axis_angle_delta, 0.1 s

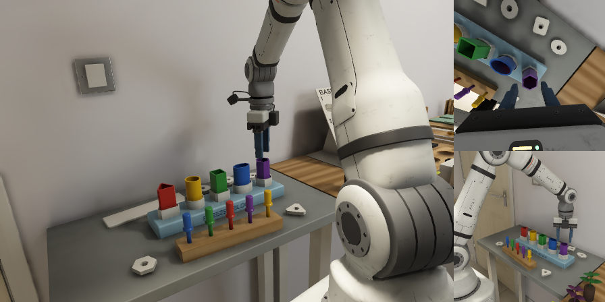R 526 -202 138, 0 0 -100, 51 -86 0, 48. Base. Camera -94 346 409, 79 -54 -31, -58 -81 -6

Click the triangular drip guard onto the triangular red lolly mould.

position: -1.1 0.0 0.4; rotation: -0.01 0.00 1.00 0.5; gripper: 5.8
